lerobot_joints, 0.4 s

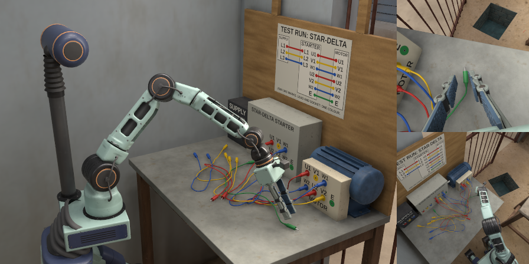R joints -12 38 -43 94 19 31 18, 619 -266 65, 33 -38 -87, -76 -65 -1, 29. Torso joints 213. Base. Camera -121 -1508 949, 29 87 -38, 95 -32 -1
{"j1.pos": -12.1, "j2.pos": 37.9, "j3.pos": -42.5, "j4.pos": 93.6, "j5.pos": 19.0, "j6.pos": 30.7, "j7.pos": 17.7, "grip.pos": 21, "t1.pos": 213.5, "forward.pos": 0.0, "left.pos": 0.0, "turn_left.pos": 0.0}

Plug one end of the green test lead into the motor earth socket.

{"j1.pos": -14.8, "j2.pos": 42.6, "j3.pos": -46.2, "j4.pos": 91.0, "j5.pos": 19.5, "j6.pos": 33.6, "j7.pos": 26.3, "grip.pos": 21, "t1.pos": 213.4, "forward.pos": -0.1, "left.pos": 0.0, "turn_left.pos": 0.0}
